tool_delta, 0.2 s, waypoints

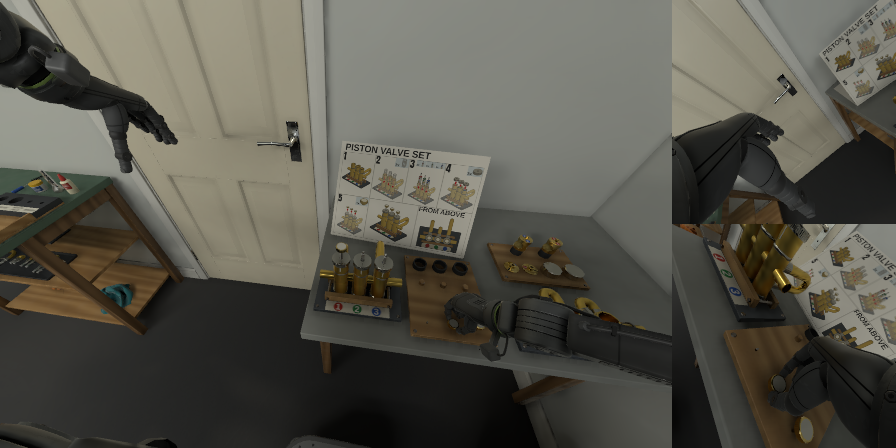R 276 544 245, 0 100 0, -38 0 93, 11, tips 13 22 104, 13 55 105, 6 37 62, -8 34 55, -18 33 50. L -303 176 362, 0 100 0, -15 0 -99, 81, tips 13 10 103, 18 -89 104, 3 -90 105, -11 -90 102, -24 -88 86. Base. Camera 562, 0 68 73, 100 0 0

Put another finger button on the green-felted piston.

R500500495500500500489t501511497i502490497m500500497r500500497l501500498 L500500500500500500500
